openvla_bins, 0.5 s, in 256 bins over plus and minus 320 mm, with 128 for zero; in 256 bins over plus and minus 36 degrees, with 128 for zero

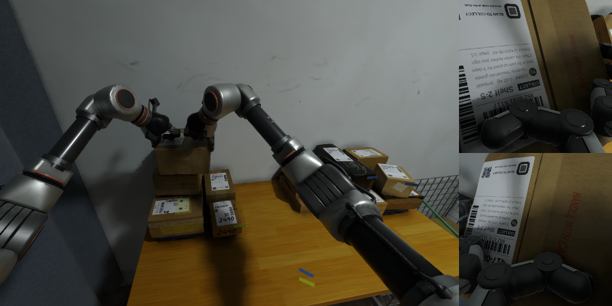R -138 -50 686, -50 38 78, 86 19 47, 42, tips 0 24 98, 23 84 142, 0 84 142, -23 84 142. L -177 -46 684, 46 36 81, 89 -22 -40, 42, tips 0 -24 98, 23 -84 142, 0 -84 142, -23 -84 142. Base. Camera 636, 0 -89 -46

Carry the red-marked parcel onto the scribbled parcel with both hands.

121 127 133 128 128 128 54 128 128 128 128 128 128 128 128 128 128 128 128 121 127 133 128 128 128 54 128 128 128 128 128 128 128 128 128 128 128 128 128 128 128
